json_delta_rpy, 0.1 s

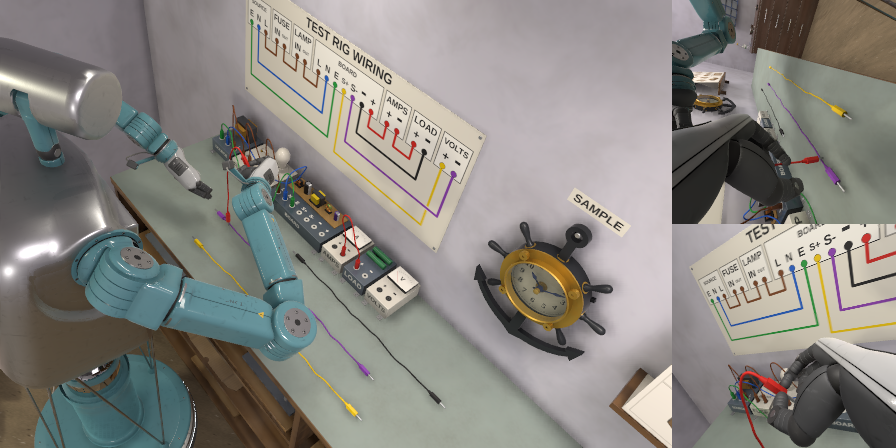R 487 14 252, 2 87 -50, 100 0 5, 1, tips 17 35 106, 19 56 108, 6 45 65. L 424 118 114, 54 -3 -84, 0 100 -3, 11, tips 16 -28 124, 15 -65 125, 7 -43 74. Base. Camera -82 -793 1136, 52 44 -73, 74 -65 13

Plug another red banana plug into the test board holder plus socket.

{"right": {"position": {"x": 0.2, "y": 0.0, "z": -0.5}, "grip": 0.00}, "left": {"position": {"x": 6.1, "y": -13.8, "z": -12.2}, "rotation": {"roll": -0.7, "pitch": 0.4, "yaw": 0.0}, "grip": 0.12}}
